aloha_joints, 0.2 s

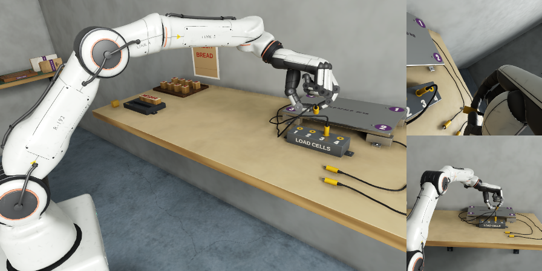R joints -5 37 61 -78 78 38, 814 -128 159, -5 -42 -91, 71 -66 26, 0, tips 25 51 155, 28 79 157, 9 64 89, -15 61 79, -31 59 72. Torso joints 402. Camera 235 -638 475, 36 81 -45, 89 -45 -9
[-0.081, 0.654, 1.060, -1.363, 1.367, 0.664, 0.00, 0.025, 0.051, 0.155, 0.028, 0.079, 0.157, 0.009, 0.064, 0.089, -0.015, 0.061, 0.079, -0.031, 0.059, 0.072, 0.402]

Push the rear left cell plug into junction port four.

[-0.054, 0.661, 1.088, -1.324, 1.077, 0.428, 0.00, 0.027, 0.065, 0.148, 0.029, 0.066, 0.150, 0.009, 0.064, 0.089, -0.015, 0.061, 0.079, -0.030, 0.059, 0.072, 0.402]
